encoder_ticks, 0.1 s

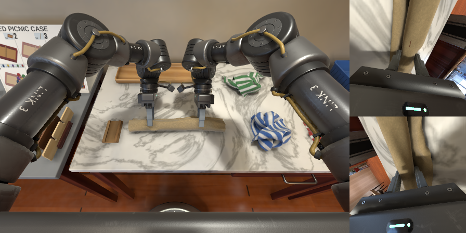R joints 94 -4 -135 59 -74 60 -125, 482 -105 851, -61 1 -79, 79 -1 -61, 34. L joints 94 -7 -137 57 -73 62 54, 485 98 852, -61 0 -79, -79 0 61, 35. Torso joints 707. Base. Head 0 54. Camera 123 0 1393, 58 0 -81, 0 -100 0
3123,1997,513,2722,1210,2728,630,34,3123,1970,485,2695,1212,2758,2665,35,707,0,0,2048,2049,2667

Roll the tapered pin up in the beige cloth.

3123,1997,515,2723,1210,2727,631,32,3124,1973,490,2701,1211,2751,2668,33,707,0,0,2048,2050,2667
